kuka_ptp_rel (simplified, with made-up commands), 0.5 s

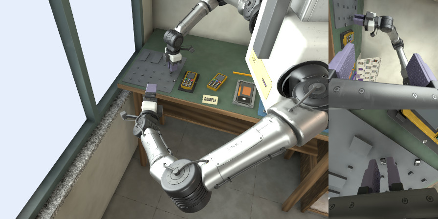R joints 25 78 -61 113 64 -64 15, 337 -441 904, -1 0 -100, -39 92 1, 17. L joints 67 25 -105 92 20 31 132, 445 -81 1045, -12 -99 0, 0 0 100, 94. Torso joints 468. Base. Camera 433 661 1787, -3 -67 -74, -100 4 1

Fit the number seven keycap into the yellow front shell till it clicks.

R: PTP_REL {A1 0.00, A2 -0.23, A3 0.00, A4 -0.55, A5 0.00, A6 -0.08, A7 0.04}
